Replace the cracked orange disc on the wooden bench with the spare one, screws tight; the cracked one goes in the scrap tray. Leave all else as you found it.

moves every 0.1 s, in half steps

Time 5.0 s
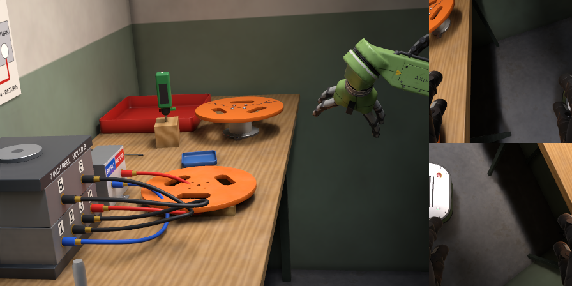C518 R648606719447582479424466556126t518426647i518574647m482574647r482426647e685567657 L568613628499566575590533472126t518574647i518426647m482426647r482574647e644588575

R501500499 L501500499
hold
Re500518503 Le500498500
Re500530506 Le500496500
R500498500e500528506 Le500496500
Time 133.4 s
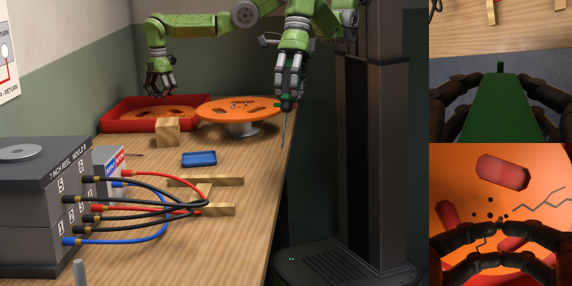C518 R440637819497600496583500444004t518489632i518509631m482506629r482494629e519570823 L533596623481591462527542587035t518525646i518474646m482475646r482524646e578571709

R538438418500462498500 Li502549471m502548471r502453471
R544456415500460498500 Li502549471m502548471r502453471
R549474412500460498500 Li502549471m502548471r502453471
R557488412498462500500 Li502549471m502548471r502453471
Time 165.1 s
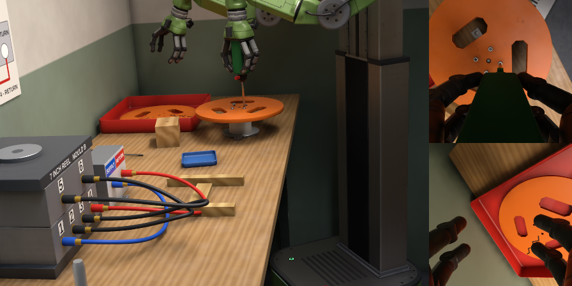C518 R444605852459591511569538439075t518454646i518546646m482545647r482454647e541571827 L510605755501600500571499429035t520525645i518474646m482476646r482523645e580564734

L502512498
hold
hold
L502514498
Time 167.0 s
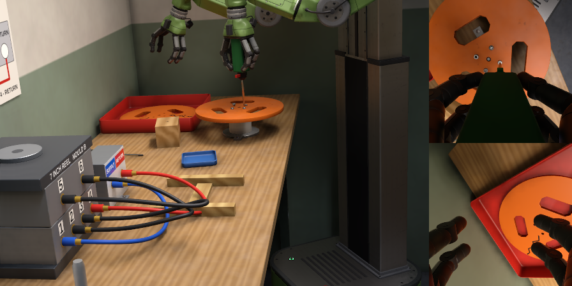C518 R444605852459591511569538439075t518454646i518546646m482545647r482454647e541571828 L510602755501600500576499435035t520525646i518474646m482476646r482523645e580562734

L487490524502506500500
L476496536500506500500
L468496544500508500500
L473498539500508500500
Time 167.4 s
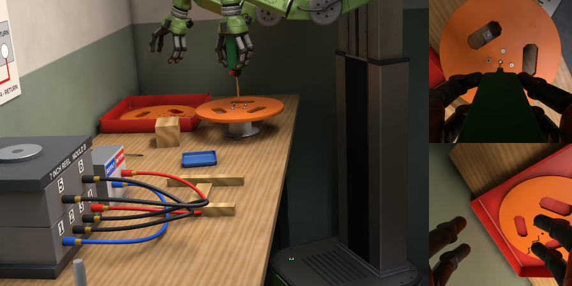C518 R444605852459591511569538439075t518454646i518546646m482545647r482454647e541571827 L505601762501600500572499431035t520525646i518474646m482476646r482523645e574560737

L482498529
L493496513502502502500
L502496502
hold
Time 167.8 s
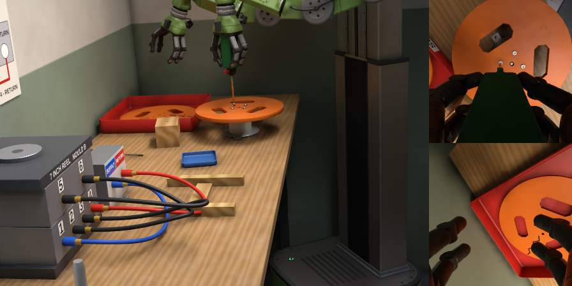C518 R444606853459591511569538439075t518454646i518546646m482545647r482454647e541571827 L502601766501600501571500429035t520525646i518474646m482476646r482523645e571560739

hold
hold
hold
L502504498
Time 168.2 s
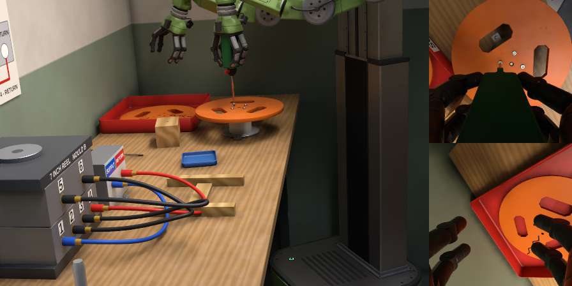C518 R444606852459591511569538439075t518454646i518546646m482545647r482454647e541571828 L502601766501600501571500429035t520525646i518474646m482476646r482523645e571560739

L502514498
L504520499
L504516499
L504518499
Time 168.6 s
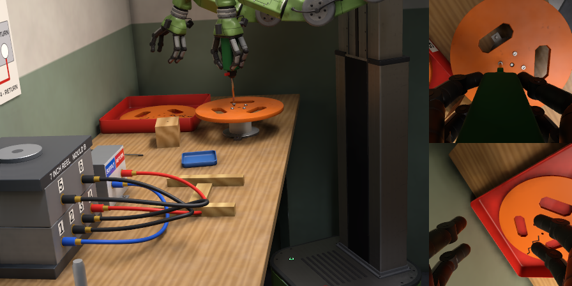C518 R444605852459591511569538439075t518454646i518546646m482545647r482454647e541571827 L502603766501600501571500429035t520525645i518474646m482476645r482523645e571561739

hold
L502516498
hold
hold
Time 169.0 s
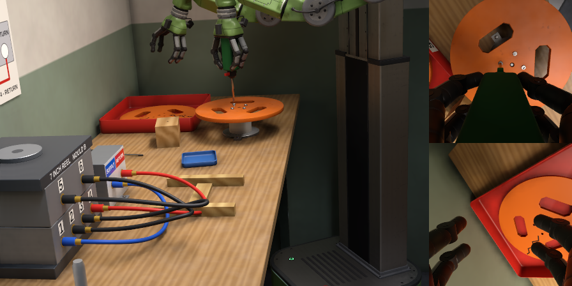C518 R444605852459591511569538439075t518454646i518546646m482545647r482454647e541571827 L502603766501600501571500429035t520525645i518474646m482476645r482523645e571561739

L504514499
hold
hold
L504514499
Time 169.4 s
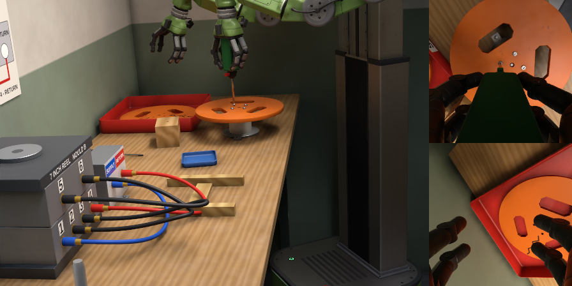C518 R444605852459591511569538439075t518454646i518546646m482545647r482454647e541571827 L502604766501600501571500429035t520525645i518474646m482476645r482523645e571561739

L504516499
hold
hold
hold
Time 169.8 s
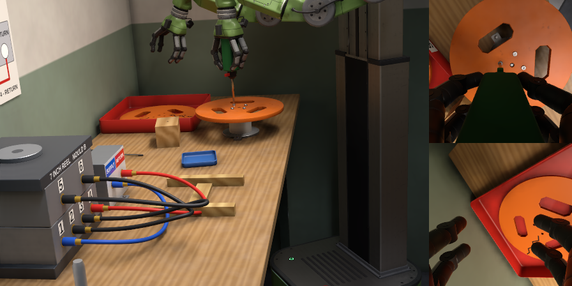C518 R444605852459591511569538439075t518454646i518546646m482545647r482454647e541571827 L502604766501600501571500429035t520525645i518474646m482476645r482523645e571562739

hold
hold
L502514498
hold
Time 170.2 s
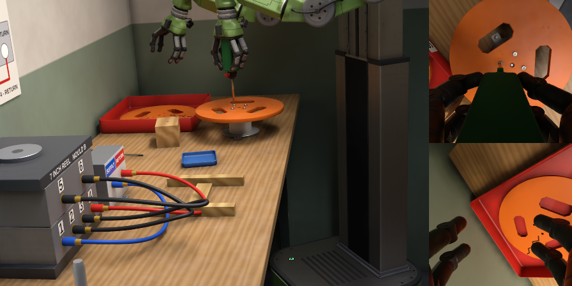C518 R444605852459591511569538439075t518454646i518546646m482545647r482454647e541571827 L502604766501600501571500429035t520525645i518474646m482476645r482523645e571562739

L504516499
hold
L504514499
hold
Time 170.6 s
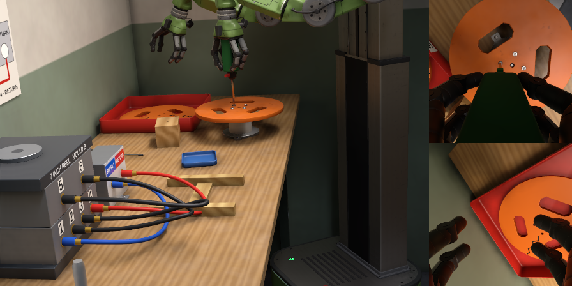C518 R444605852459591511569538439075t518454646i518546646m482545647r482454647e541571827 L502604766501600501571500429035t520525645i518474646m482476645r482523645e571562739

hold
L504514499
hold
L504514499
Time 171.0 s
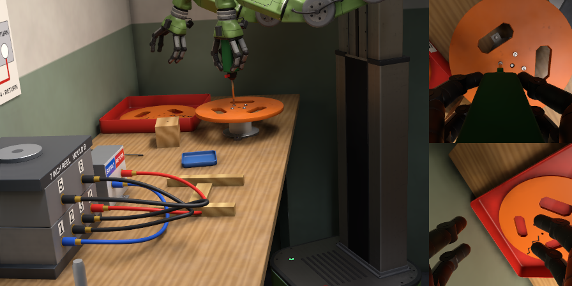C518 R444605852459591511569538439075t518454646i518546646m482545647r482454647e541571827 L502605766501600501571500430035t520525645i518474646m482476645r482523645e571562739

hold
L504514499
hold
L504516499
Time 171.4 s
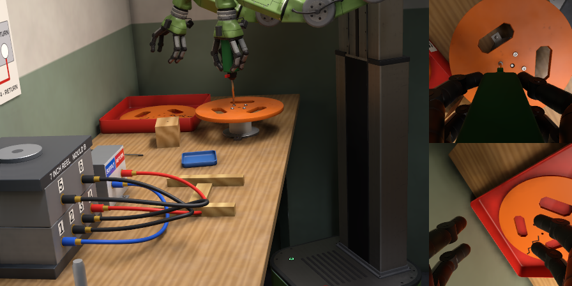C518 R444605852459591511569538439075t518454646i518546646m482545647r482454647e541571827 L502605766501600501572500430035t520525645i518474646m482476645r482523645e571562739

hold
hold
hold
hold
